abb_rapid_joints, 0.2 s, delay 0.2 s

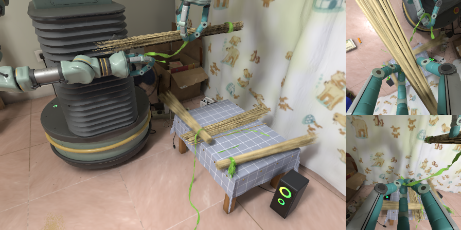R joints 39 22 -85 109 -115 4 -94, 329 187 552, 7 100 -4, 92 -8 -39, 0, tips 0 -6 147, 6 4 148, -4 2 147. L joints 106 47 -104 95 -102 105 -166, 486 250 671, -14 -13 -98, -99 0 14, 28, tips 0 41 147, 8 -10 147, -8 -10 147. Torso joints 25. Camera 1063 -102 834, -74 38 -56, 47 88 -2
T_ROB_R: MoveAbsJ [39.4,21.7,-84.9,108.9,-114.7,3.9,-93.7], vmax, fine, tool0;
T_ROB_R: g_MoveTo 0.0;
T_ROB_R: Set_thumb [0.0,-6.2,147.1];
T_ROB_R: Set_index [5.6,3.7,148.1];
T_ROB_R: Set_middle [-4.0,2.5,147.2];
T_ROB_L: MoveAbsJ [105.8,46.6,-104.1,95.3,-101.9,104.9,-166.0], vmax, fine, tool0;
T_ROB_L: g_MoveTo 28.1;
T_ROB_L: Set_thumb [0.0,41.3,146.7];
T_ROB_L: Set_index [8.0,-9.6,146.8];
T_ROB_L: Set_middle [-7.9,-9.5,147.0];
Set_torso [25.4];

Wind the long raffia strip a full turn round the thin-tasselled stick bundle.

T_ROB_R: MoveAbsJ [28.6,19.3,-54.4,128.9,-128.0,41.9,-55.6], vmax, fine, tool0;
T_ROB_R: g_MoveTo 55.1;
T_ROB_R: Set_thumb [0.0,27.6,120.6];
T_ROB_R: Set_index [-34.7,-19.9,104.5];
T_ROB_R: Set_middle [33.9,-19.7,105.6];
T_ROB_L: MoveAbsJ [105.9,46.5,-104.1,95.1,-101.9,105.0,-166.2], vmax, fine, tool0;
T_ROB_L: g_MoveTo 13.1;
T_ROB_L: Set_thumb [0.0,11.7,136.4];
T_ROB_L: Set_index [-5.3,10.4,134.6];
T_ROB_L: Set_middle [6.8,8.0,135.1];
